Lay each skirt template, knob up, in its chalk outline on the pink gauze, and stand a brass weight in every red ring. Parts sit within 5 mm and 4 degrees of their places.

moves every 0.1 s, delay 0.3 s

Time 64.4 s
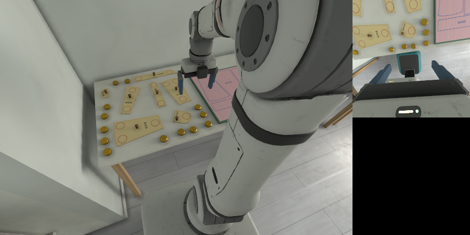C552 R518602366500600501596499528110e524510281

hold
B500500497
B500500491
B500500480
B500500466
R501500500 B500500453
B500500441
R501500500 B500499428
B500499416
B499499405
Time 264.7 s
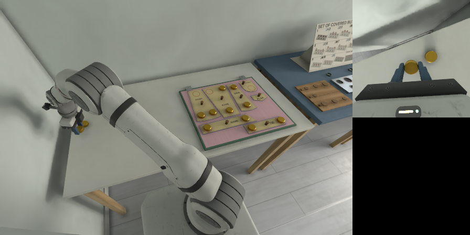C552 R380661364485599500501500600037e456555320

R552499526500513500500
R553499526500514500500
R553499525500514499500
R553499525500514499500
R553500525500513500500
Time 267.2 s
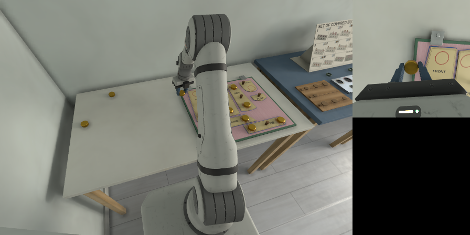C552 R512660427494599512592501539037e521545349

R523509511500506499500
R513511506501504500500
R507511502
R502508501
R501504500
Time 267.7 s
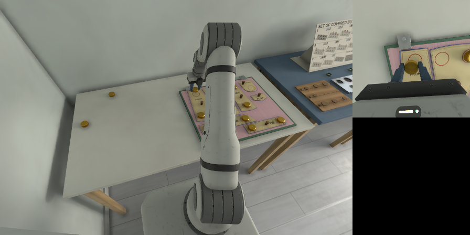C552 R529663436497599513597500524037e528551354

hold
hold
hold
R499503501
R499507501
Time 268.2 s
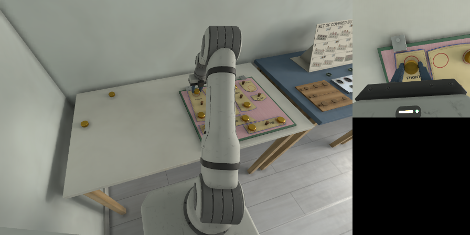C552 R530666436497599514597500523037e529553355

R500509501
R500507501
R500505500
R500505500500500500513
hold
hold
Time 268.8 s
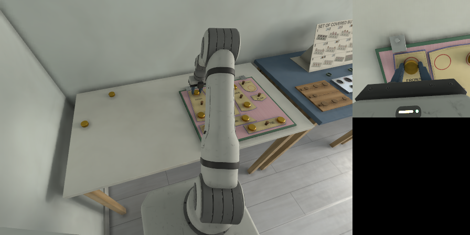C552 R530669437497599514597500523037e529555357

hold
hold
hold
R500493499
R499486499
R497480499500499500500
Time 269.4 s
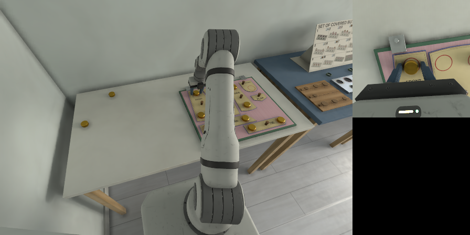C552 R530670437497599514597500523050e529555357

R493479498500498500504
R484482494500496500500
R473487490499494500500
R461493486499492500500
R453498483499490499500
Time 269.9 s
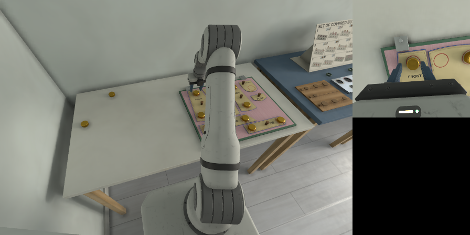C552 R527662436496599514597500526054e527550353

R447499480499488499500
R444499479498487500500
R443499479498487500500
R443500478498487500500
R443500478498487499500
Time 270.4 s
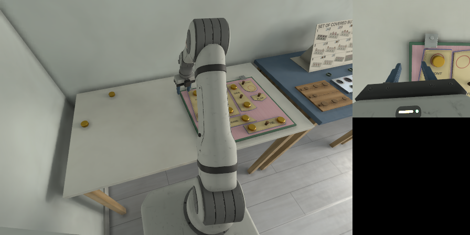C552 R504660427495599511590500543054e515545349

R443500478499488499500
R443500479499488499500
R443500478499487500500
R444500479498487500500
R443500479498487500500
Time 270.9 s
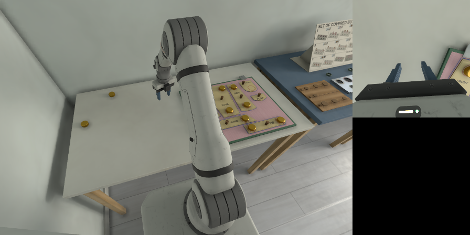C552 R475661416495600508579499561054e500544344

R443500479499487499500
R443500478499487499500
R443499478499488499500
R443500478499488499500
R443501478499487499500
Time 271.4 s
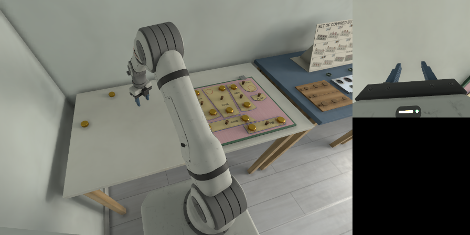C552 R446661406495600504563500578054e486547340

R443500479499487500500
R444500479499487500500
R444500479499487499500
R443500478499487499500
R443500478500488499500
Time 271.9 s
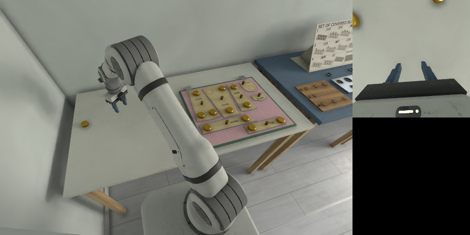C552 R417660395496600502544500590054e470553335

R443500478500488499500
R444501479500488499500
R450503481499488499500
R458504484499490500500
R469505488500493500500
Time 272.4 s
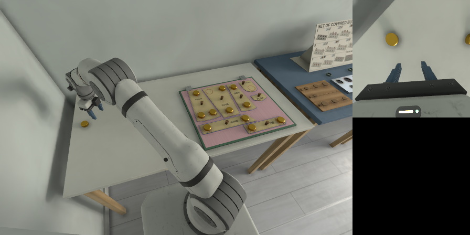C552 R388660384499600500524500597054e455567330

R479505492500495500500
R488504495
R494502498
hold
R499500500
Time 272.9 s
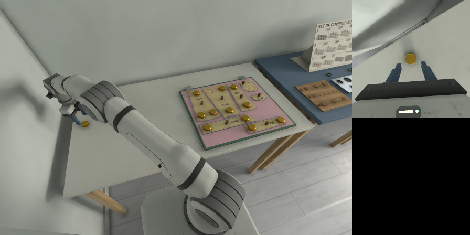C552 R374663379500600500512500599054e447580328

hold
hold
hold
R501509500
R501518500
R502524500
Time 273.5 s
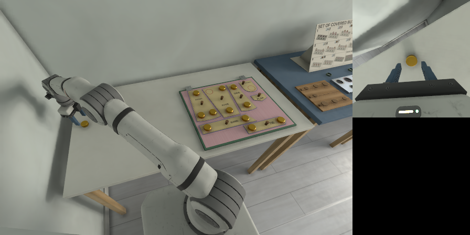C552 R373663379500600500512500599054e446581328

R501520500501499500494
R501515500
R500509500500500500500
R500504500
hold
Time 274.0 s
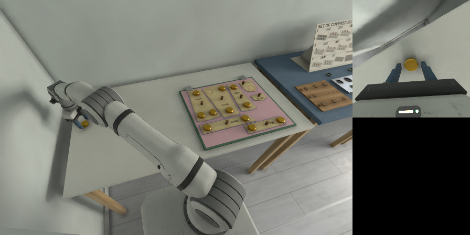C552 R373672379500600500511500599050e445585328

hold
R500499500500500500486
R500500500
hold
hold
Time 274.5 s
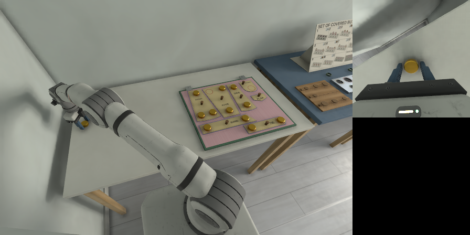C552 R373673379500600500512500599039e445586328

hold
R500500500500500500496
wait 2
R500495500
R500488500
R502478501
R507472502500501500500
R517474506500503500500
R526479509500505500500
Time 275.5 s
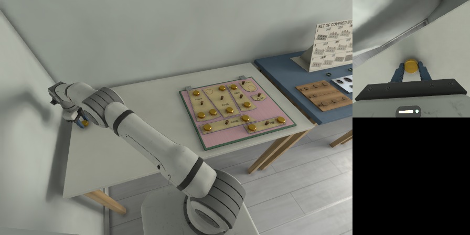C552 R373671379500600500512500599037e446583328

R538485514500506500500
R546490516500508500500
R553495519500509500500
R555498519500509500500
R556499520500509499500
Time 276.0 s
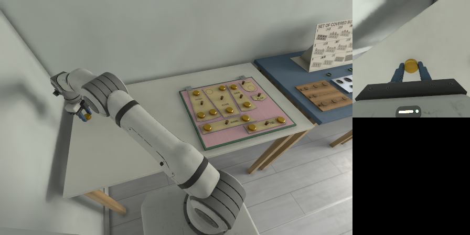C552 R386660383500600500519500598037e455567330

R556498520500509499500
R556498520500510500500
R556499519500510500500
R557499519500509499500
R556499520500509499500
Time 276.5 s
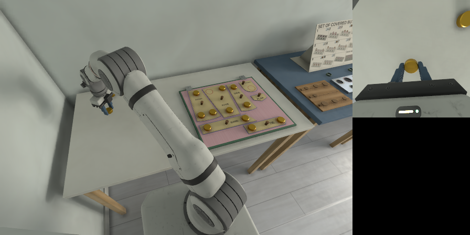C552 R414660393500600500534500594037e469554335

R556499520500509500500
R556499520500510500500
R556499520500510500500
R556499520500510499500
R556499519500509499500
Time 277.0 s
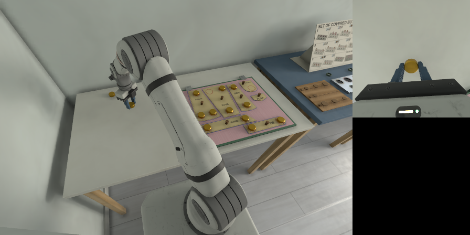C552 R442660403500600500549500587037e484548340

R556499520500509500500
R556499520500509500500
R557499520500510500500
R556499519500510499500
R556499519501509499500
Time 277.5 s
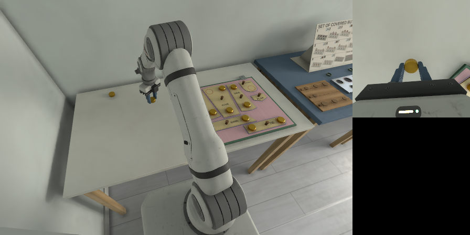C552 R470660413499600500563501577037e499546345

R556500519501509499500
R556499520500509500500
R556499520500510500500
R556500520500510500500
R556500519500509500500
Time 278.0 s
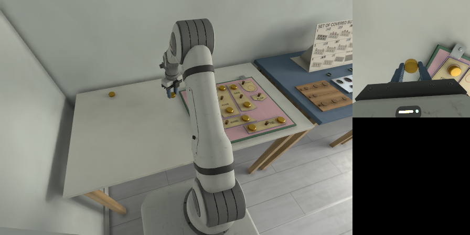C552 R499660423500600500575500566037e513547350

R556499520500509500500
R556500519500509499500
R555500519501509499500
R551502517501509500500
R544503516500508500500
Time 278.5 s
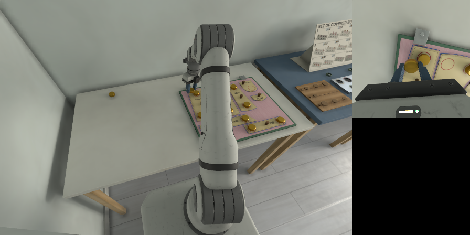C552 R527660433499600500585501553037e527553355

R533507512500506500500
R523509508500504499500
R514511504
R508511502
R503508501
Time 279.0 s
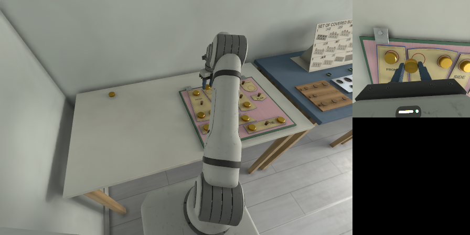C552 R549662440499600500591501541037e538562360

R501504500
R500501500
hold
hold
hold
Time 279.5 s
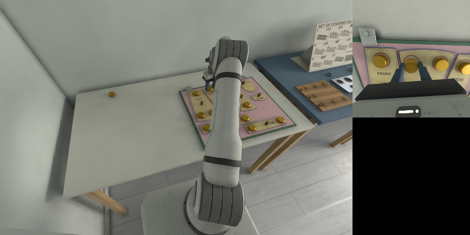C552 R552666441500600500592500540037e539565361

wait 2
R500502499
R500505499
R500507499
R500506500
R500505499
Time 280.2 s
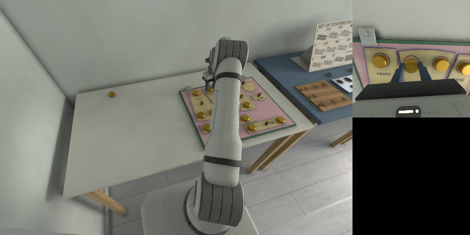C552 R552667441500600500592500540037e539565361

R501503500500500500513
R501502500
R500500500
hold
hold
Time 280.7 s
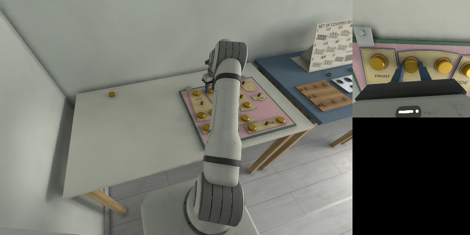C552 R552670441500600500592500540037e539567362

hold
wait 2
R500494500
R500487500
R498481500
R493479499500500501504
